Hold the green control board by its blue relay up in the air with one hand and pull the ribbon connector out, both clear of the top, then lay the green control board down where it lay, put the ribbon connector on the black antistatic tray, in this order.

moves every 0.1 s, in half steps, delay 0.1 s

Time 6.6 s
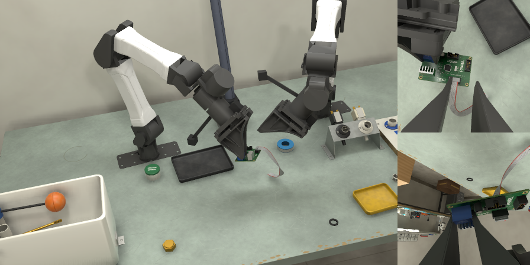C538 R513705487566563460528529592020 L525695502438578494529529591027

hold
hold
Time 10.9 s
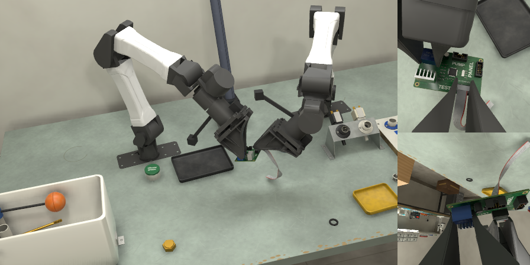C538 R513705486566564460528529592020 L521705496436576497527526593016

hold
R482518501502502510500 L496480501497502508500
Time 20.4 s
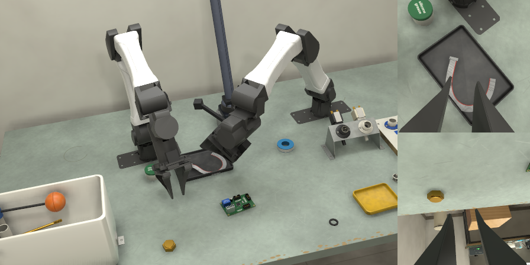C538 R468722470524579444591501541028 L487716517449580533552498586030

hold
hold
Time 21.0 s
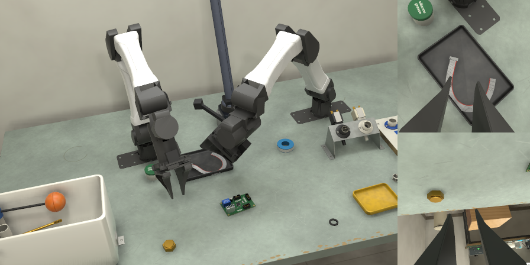C538 R468722470524579444591501541028 L487716517449580533552498586030

done
